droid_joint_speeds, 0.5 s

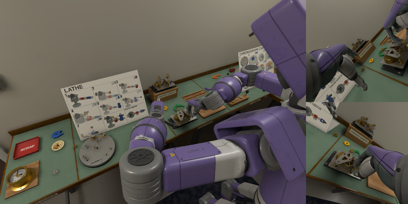R joints 105 11 -98 114 41 -98 110, 433 65 76, 2 1 -100, 99 -11 2, 10, tips 14 34 124, 24 58 125, 6 60 126, -11 43 56. L joints -29 100 27 122 -6 -10 88, 493 248 120, 41 -20 -89, -75 48 -45, 96, tips 15 12 123, 24 -105 124, 6 -106 125, -10 -40 66. Torso joints 444. Base. Camera 0 539 713, 66 -34 -67, -45 -89 0

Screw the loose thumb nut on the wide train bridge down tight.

[0.21, 0.56, -0.23, 0.14, 0.06, 1.54, -1.50, 0.81, 0.002, -0.011, 0.001, 0.002, 0.012, 0.001, 0.000, 0.012, 0.000, 0.000, 0.000, 0.000, -0.04, 0.00, 0.03, -0.01, -0.02, 0.00, 0.02, 0.00, 0.000, 0.000, 0.000, 0.000, 0.000, 0.000, 0.000, 0.000, 0.000, 0.000, 0.000, 0.000, 0.002, 0.000, 0.000, 0.000]
